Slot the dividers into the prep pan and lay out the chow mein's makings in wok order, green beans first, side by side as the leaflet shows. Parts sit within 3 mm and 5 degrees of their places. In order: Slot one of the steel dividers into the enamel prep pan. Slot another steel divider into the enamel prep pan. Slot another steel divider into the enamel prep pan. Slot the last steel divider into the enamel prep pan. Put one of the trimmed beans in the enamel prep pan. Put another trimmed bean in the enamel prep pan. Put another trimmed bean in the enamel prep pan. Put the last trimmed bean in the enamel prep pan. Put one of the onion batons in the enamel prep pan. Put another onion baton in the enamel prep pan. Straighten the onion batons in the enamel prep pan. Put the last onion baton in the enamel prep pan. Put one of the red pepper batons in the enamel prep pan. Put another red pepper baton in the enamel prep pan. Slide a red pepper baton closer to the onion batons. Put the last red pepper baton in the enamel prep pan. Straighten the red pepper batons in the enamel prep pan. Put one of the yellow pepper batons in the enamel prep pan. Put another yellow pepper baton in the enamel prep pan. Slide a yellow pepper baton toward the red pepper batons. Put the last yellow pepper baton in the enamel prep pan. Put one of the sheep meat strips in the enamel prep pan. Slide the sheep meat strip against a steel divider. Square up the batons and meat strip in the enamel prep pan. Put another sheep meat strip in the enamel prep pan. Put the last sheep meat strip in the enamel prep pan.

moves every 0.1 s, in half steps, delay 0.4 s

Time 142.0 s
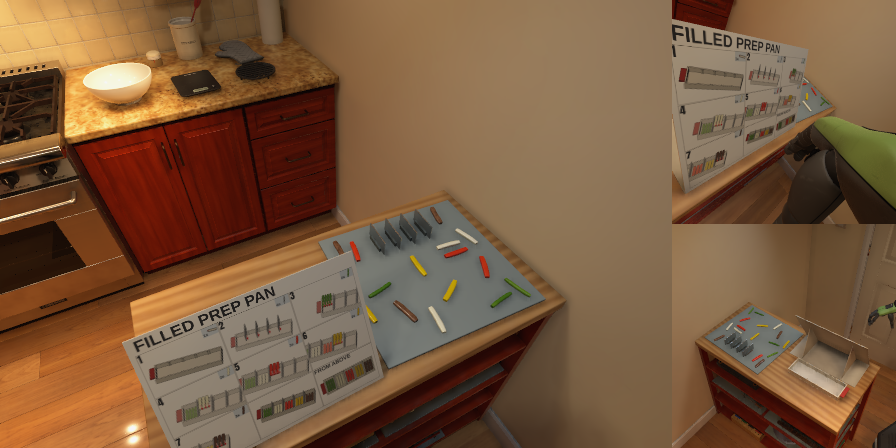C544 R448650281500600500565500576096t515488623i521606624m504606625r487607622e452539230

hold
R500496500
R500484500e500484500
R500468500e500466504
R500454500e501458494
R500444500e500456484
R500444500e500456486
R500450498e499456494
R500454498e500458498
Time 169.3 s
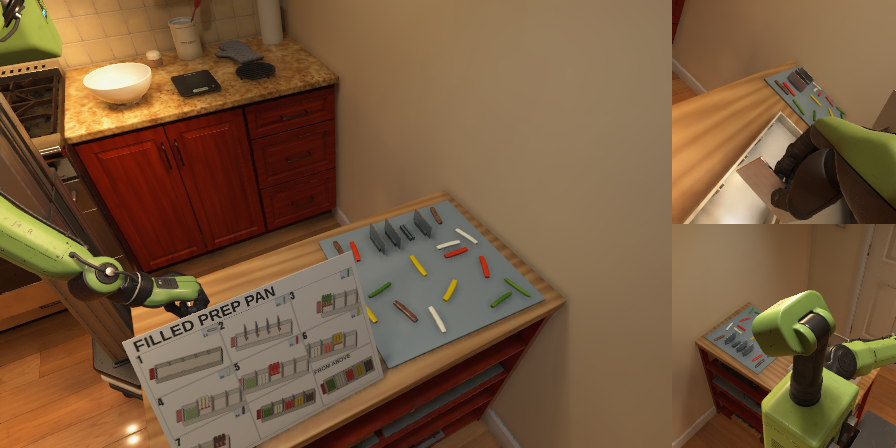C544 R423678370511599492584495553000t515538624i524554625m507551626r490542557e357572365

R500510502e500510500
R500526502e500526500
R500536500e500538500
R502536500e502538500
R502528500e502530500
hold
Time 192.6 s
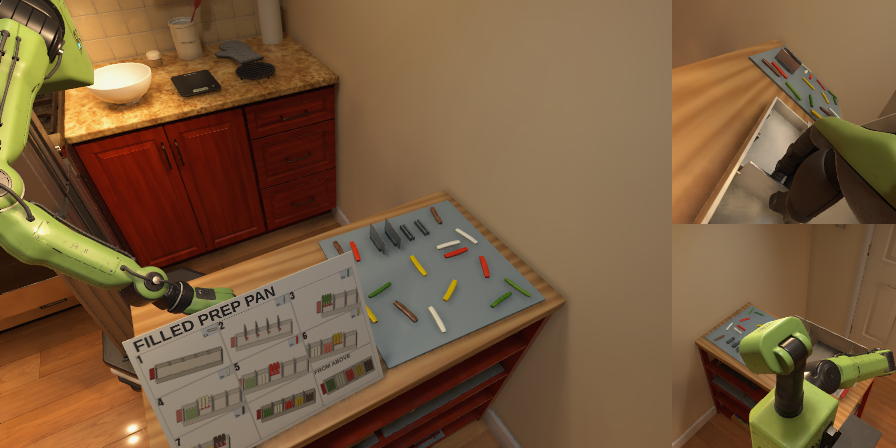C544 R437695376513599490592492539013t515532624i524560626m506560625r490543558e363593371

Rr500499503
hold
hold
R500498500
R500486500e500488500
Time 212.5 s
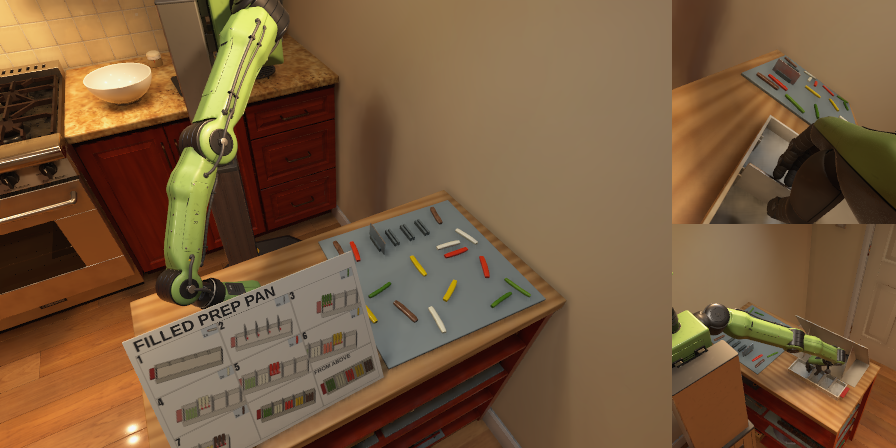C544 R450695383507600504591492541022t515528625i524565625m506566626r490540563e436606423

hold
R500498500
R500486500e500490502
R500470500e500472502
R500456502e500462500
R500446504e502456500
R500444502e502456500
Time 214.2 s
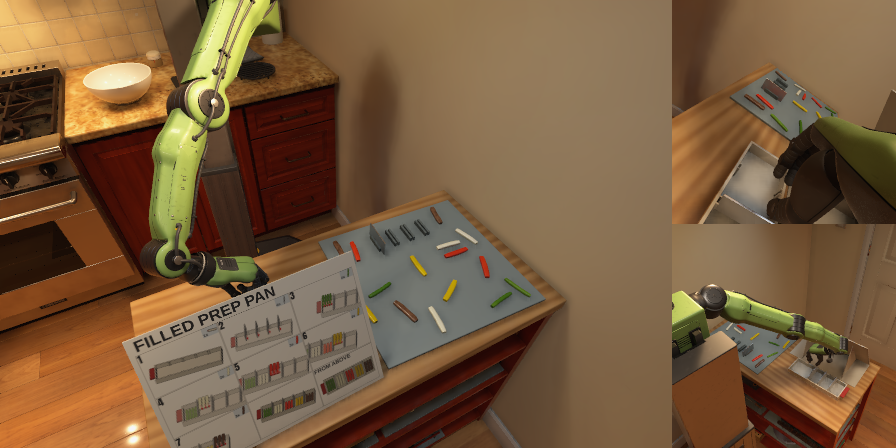C544 R450675383507600503591492541023t515528625i524565626m506566626r490540566e436587423

R523502513506496501500
R536504520508494503500
R549506530511494505500
R560508543513492506500
R568508556515492508500
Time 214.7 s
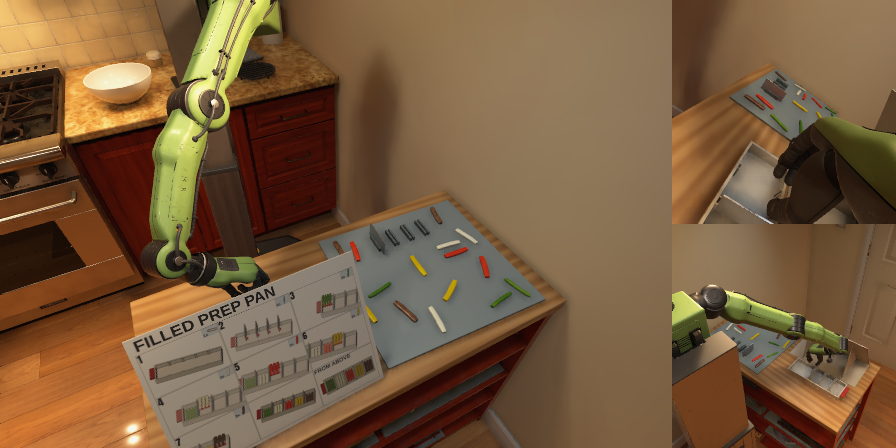C544 R451675384507600505590491542023t515528625i524565626m506566626r490540566e437585422

R569508564513492508500
R567510568511492507500
R559510567509494509500
R551508564507496509500
R540506555505498507500
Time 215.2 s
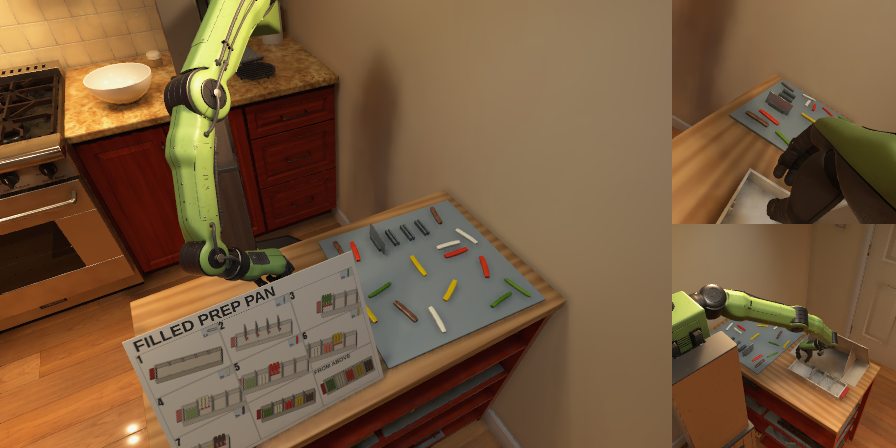C544 R467677395501599517588492547023t515528625i524565626m506566626r490540566e440577418

R531504546504498504500
R522502535504500502500
R513502524502500502500
R507500511
hold
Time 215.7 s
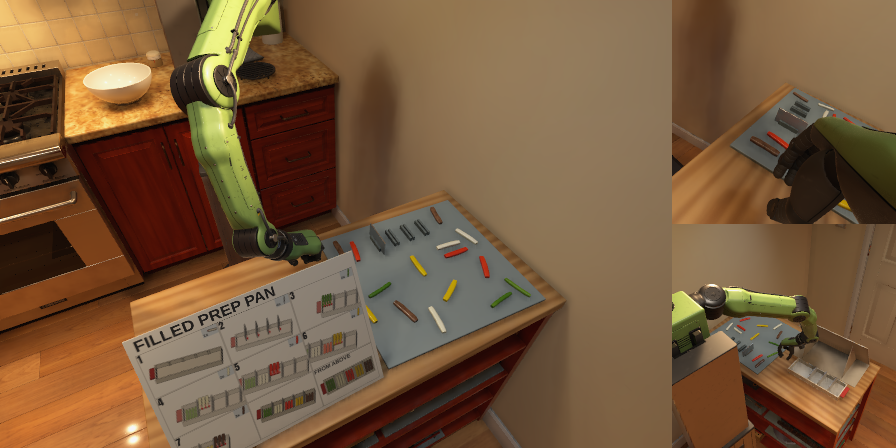C544 R480680413493597523587495550023t515528625i524565626m506566626r490540566e446572415

hold
B501500500
B510500500
B524500500
B535500503
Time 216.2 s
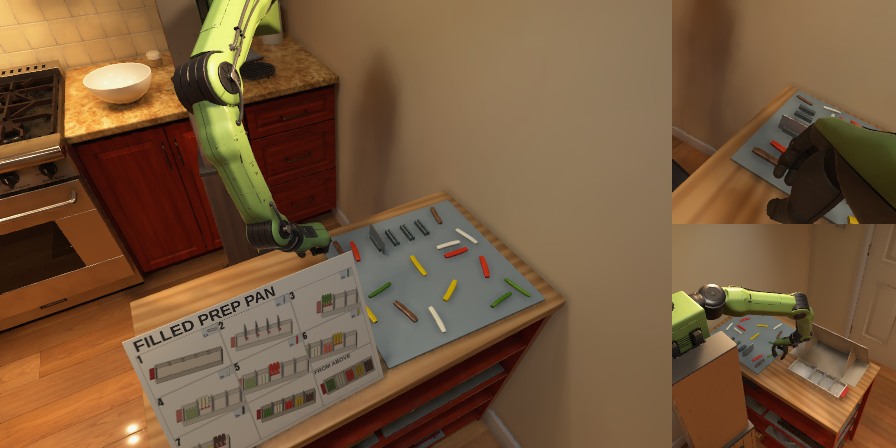C544 R483680417491597524586496550023t515528625i524565626m506566626r490540566e447571414

B535500505
B525500505
hold
hold
hold
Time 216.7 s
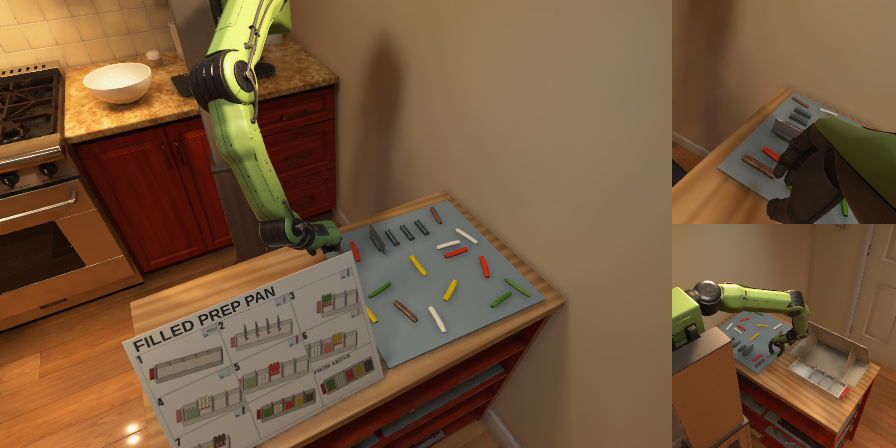C544 R495680420492597524587495549023t515528625i524565626m506566626r490540566e458571418

hold
hold
hold
hold
hold
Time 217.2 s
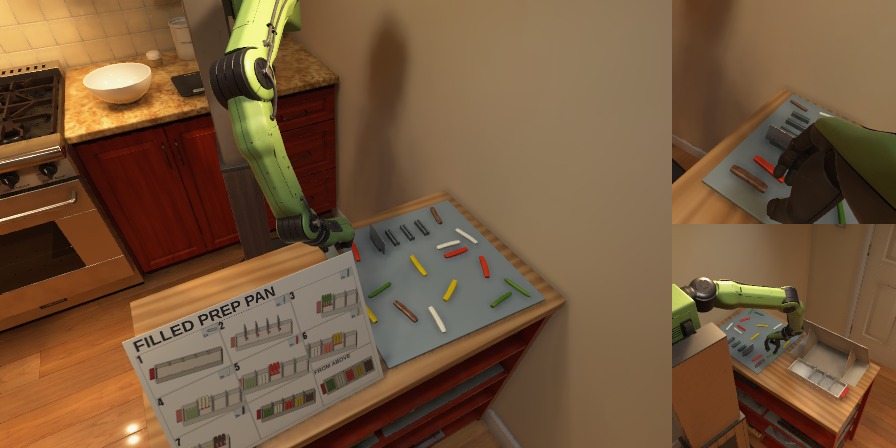C544 R497680421492597524586495550023t515528625i524565626m506566626r490540566e462571418

R505502507500500498500
R520504516500500496500
R537506526498500496500
R549508534494498495500
R551508534486494496500
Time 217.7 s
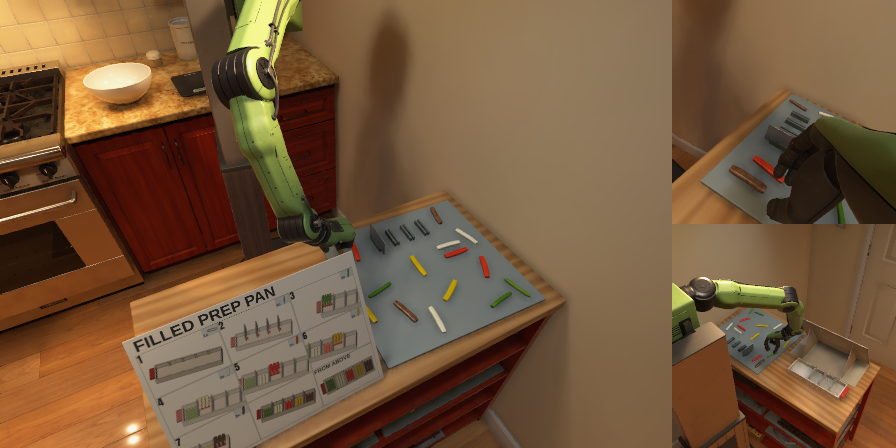C544 R498680421492597524586495550023t515528625i524565626m506566626r490540566e462571418

R547506533478490500500
R543504533474488501500
R539504532474490501500
R540506535476498497500
R542506535479506494500
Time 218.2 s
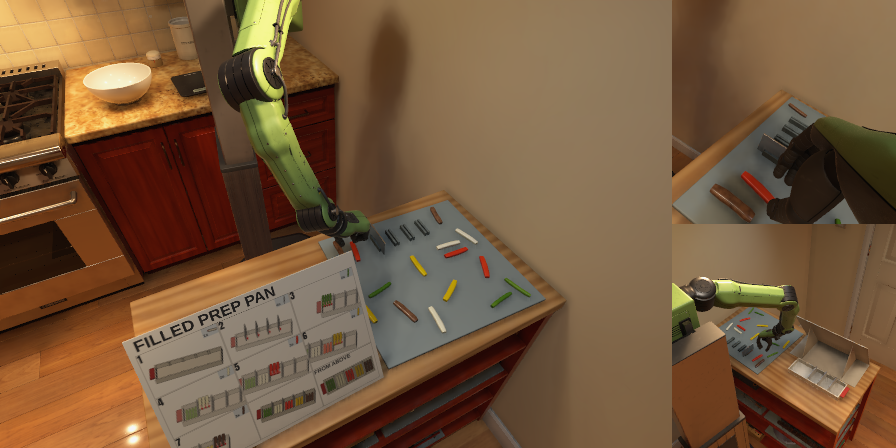C544 R510682429494599514584498554023t515528625i524565626m506566626r490540566e466570417

R541506533481512492500
R537504528485516490500
R531504526489516491500
R524504521491514493500
R519504514494512495500
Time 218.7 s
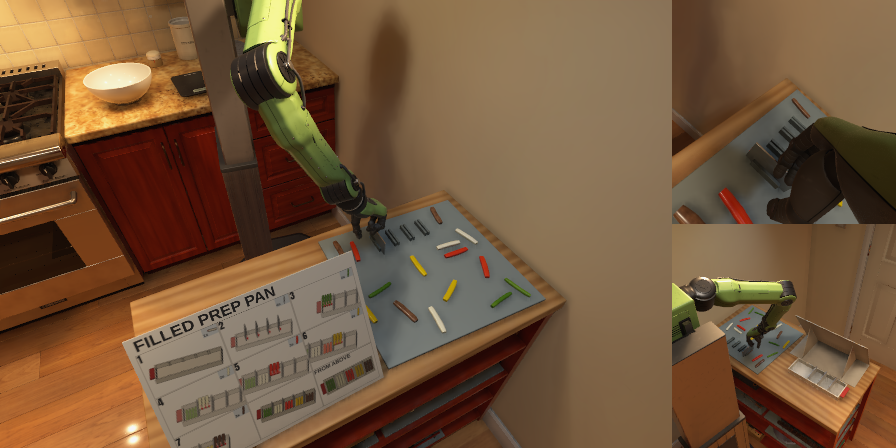C544 R521684438497600492585507553023t515528625i524565626m506566626r490540566e469571417

R513502511496508496500
R505500507498504498500
R502500502
hold
hold
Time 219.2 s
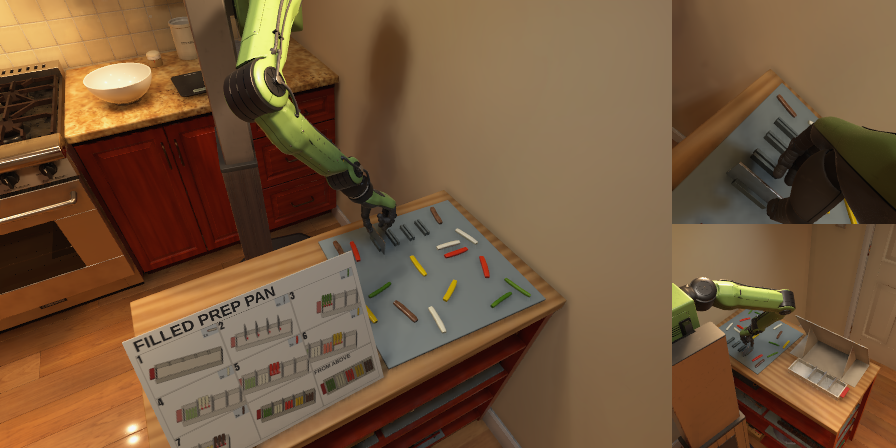C544 R528685442501599484591506542023t515528625i524565626m506566626r490540566e465578420

R500504502500500498500
R502512504498502496500
R504520504497502494500
R503528506497502492500
R501532508495502491500
R501530506495500493500
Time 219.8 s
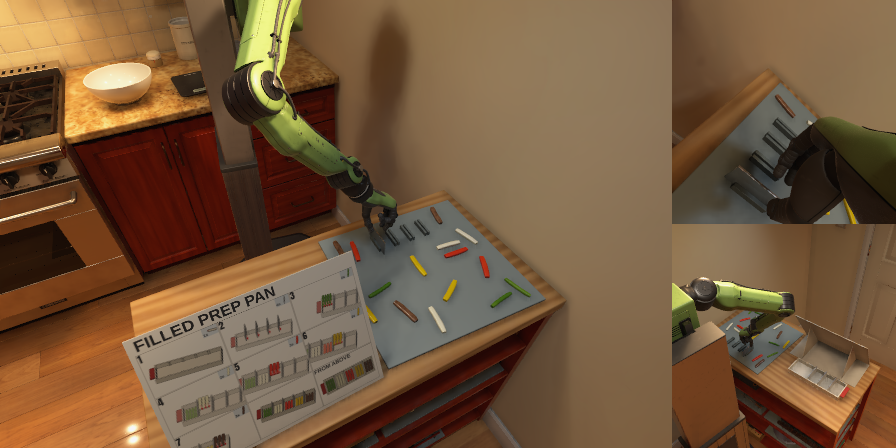C544 R528686443502599484591504540023t515528625i524565626m506566626r490540566e463580422

R502522504496500496500
R500516504
R500508502498500500500
hold
R500500500500500500500
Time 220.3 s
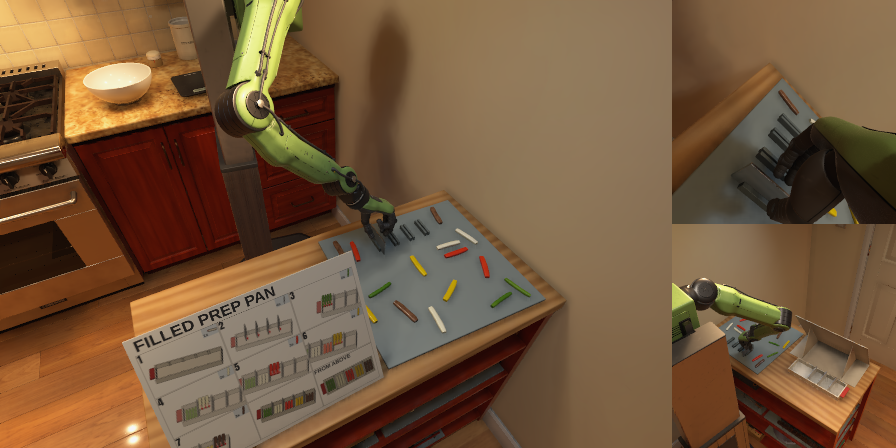C544 R529693444508598480592500539023t515528625i524565626m506566626r490540566e456592429

hold
Rt500505500i500495500m500495500
Rt500506500m500494500
Rt500506500i500494500m500494500
Rt500506500i500494500m500494500
Rt500505500i500494500m500494500
Rt500505500i500494500m500494500
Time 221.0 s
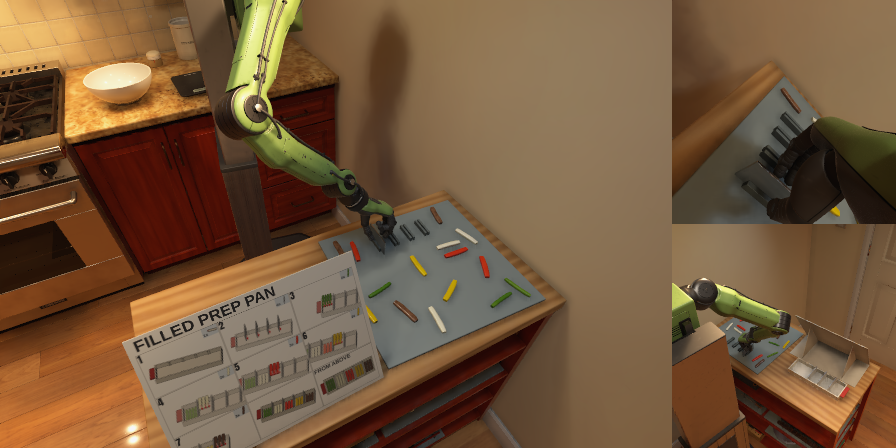C544 R529694444509597479592500539018t515530625i524563626m506564626r490540566e455593430

Rt500506500i500494500m500494500
Rt499506499m500495499
Rt500504498i499498498m500498498r500500499
Rt501509496i499496497m499496497r500500497
R500498500i499497498
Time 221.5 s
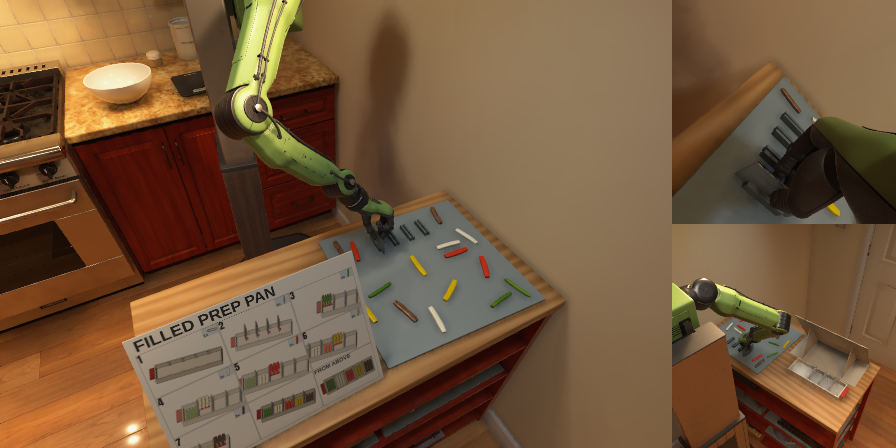C544 R529694444509597479592500539002t516538625i524555626m506555626r490540566e455593430

R502488498502500502500t501509497i499495499m499495498r500500497
R502476496502498504500r500500497
R500464498503498506500
R502454498503498510500r500500497
R502444498500498516500
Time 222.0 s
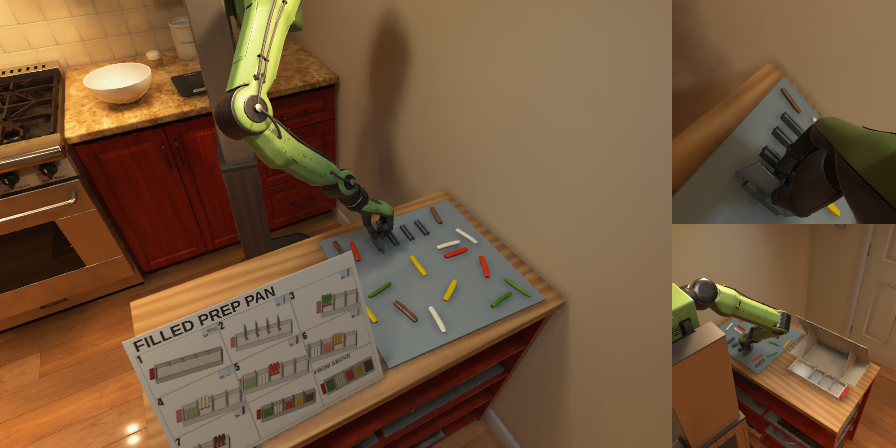C544 R529694444509598480592500539000t515539624i524554625m506553625r490540563e456592429

R502442498496498520500m500496498r500501497
R506456487494490517500
R509474473496484516500
R510488465505484513500r500501499
R508496463513486510500
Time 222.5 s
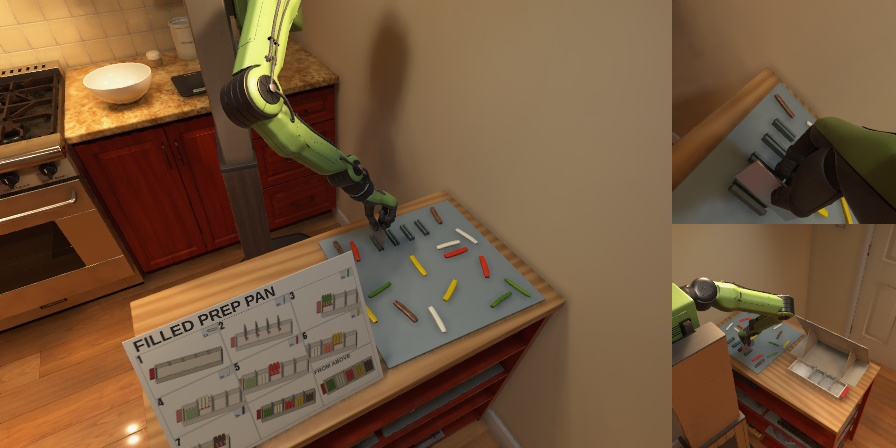C544 R529682443499598481591509541000t515539624i524553626m506553625r490540559e470573418

R507496456517490506500
R508496451518494502500
R506494442514500498500
R505494436513506495500
R502496442511510493500
